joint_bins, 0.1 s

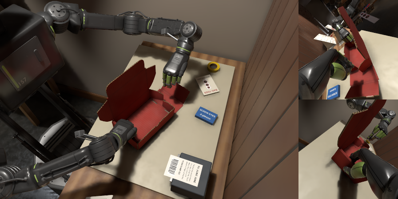R joints 65 21 -68 81 100 -66 -50, 469 38 51, -5 17 -99, -15 97 17, 2, tips 19 43 123, 22 63 125, 6 58 124, -10 43 56, -22 42 51. L joints 57 48 -34 69 108 -96 -72, 509 297 119, 1 -24 -97, -4 97 -24, 0, tips 16 -46 120, 26 -51 126, 4 -46 124, -10 -42 60, -21 -41 54. Torso joints 355. Base. Camera 809 -256 895, -34 47 -81, 84 54 -3

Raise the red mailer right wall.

128 129 129 128 129 126 126 0 128 128 128 128 128 128 128 128 128 128 128 128 128 128 128 128 128 128 128 128 128 128 0 128 128 128 128 128 128 128 128 128 128 128 128 128 128 128 128 128 128 128
